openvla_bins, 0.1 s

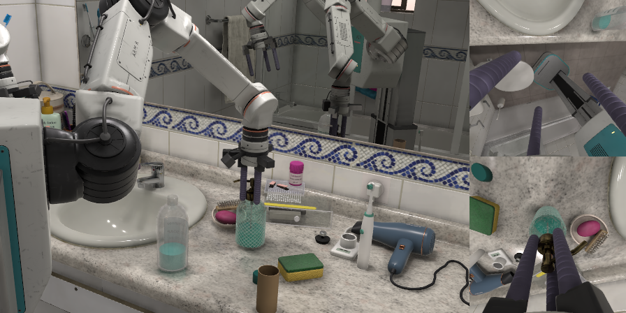R 44 103 1405, -4 94 33, -100 -4 1, 30. L -503 -27 1289, 24 95 18, 93 -17 -34, 116. Camera 1551, 4 -94 -33

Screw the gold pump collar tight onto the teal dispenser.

129 125 128 128 128 128 106 129 128 129 128 128 128 255
